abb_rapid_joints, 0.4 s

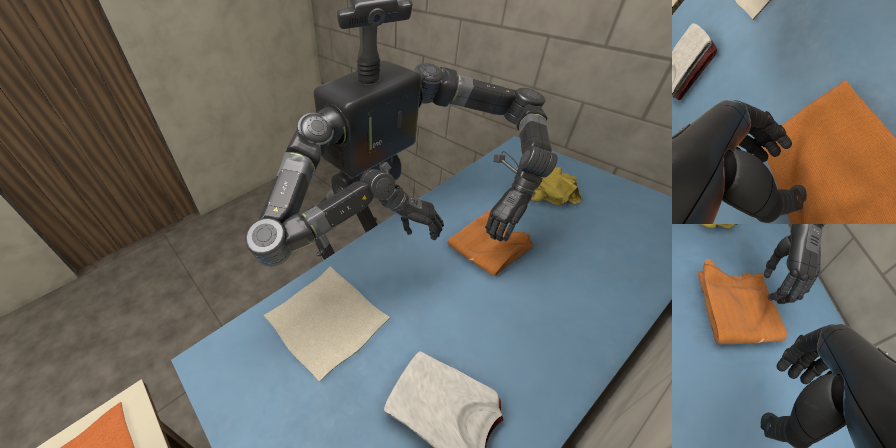R joints 56 56 -67 144 50 -65 38, 309 -89 960, 3 9 -100, 67 73 8, 47, tips 15 16 124, 21 78 126, 4 78 125, -13 78 122, -28 80 110. L joints 70 45 -77 101 92 -68 -39, 423 133 902, 0 16 -99, 1 99 16, 41, tips 15 -19 124, 21 -75 125, 4 -75 125, -13 -76 122, -28 -78 109. Torso joints 323. Base. Camera 790 -679 1712, -61 39 -69, 61 79 -9
T_ROB_R: MoveAbsJ [55.8,56.2,-66.9,143.7,49.8,-65.4,38.1], vmax, fine, tool0;
T_ROB_R: g_MoveTo 46.9;
T_ROB_R: Set_thumb [14.5,15.7,124.1];
T_ROB_R: Set_index [20.9,77.5,125.6];
T_ROB_R: Set_middle [3.8,77.6,124.9];
T_ROB_R: Set_ring [-12.7,78.2,121.6];
T_ROB_R: Set_little [-27.7,79.8,109.5];
T_ROB_L: MoveAbsJ [69.7,44.9,-77.4,101.1,91.8,-67.8,-39.2], vmax, fine, tool0;
T_ROB_L: g_MoveTo 41.0;
T_ROB_L: Set_thumb [15.1,-19.1,124.1];
T_ROB_L: Set_index [21.0,-75.5,125.3];
T_ROB_L: Set_middle [3.9,-74.7,125.1];
T_ROB_L: Set_ring [-12.6,-75.6,121.7];
T_ROB_L: Set_little [-27.7,-78.1,109.1];
Set_torso [322.9];
Set_base [0.0,0.0,0.0];

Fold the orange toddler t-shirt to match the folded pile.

T_ROB_R: MoveAbsJ [55.7,57.9,-66.4,143.9,50.6,-65.0,37.9], vmax, fine, tool0;
T_ROB_R: g_MoveTo 46.5;
T_ROB_R: Set_thumb [14.7,15.7,124.1];
T_ROB_R: Set_index [20.8,77.6,125.6];
T_ROB_R: Set_middle [3.8,77.7,124.9];
T_ROB_R: Set_ring [-12.7,77.4,122.2];
T_ROB_R: Set_little [-27.6,80.0,109.5];
T_ROB_L: MoveAbsJ [69.6,44.0,-77.5,101.7,91.0,-67.5,-37.7], vmax, fine, tool0;
T_ROB_L: g_MoveTo 41.3;
T_ROB_L: Set_thumb [15.3,-18.5,124.0];
T_ROB_L: Set_index [21.0,-75.9,125.3];
T_ROB_L: Set_middle [3.9,-75.0,125.1];
T_ROB_L: Set_ring [-12.7,-75.4,121.7];
T_ROB_L: Set_little [-27.6,-78.6,109.1];
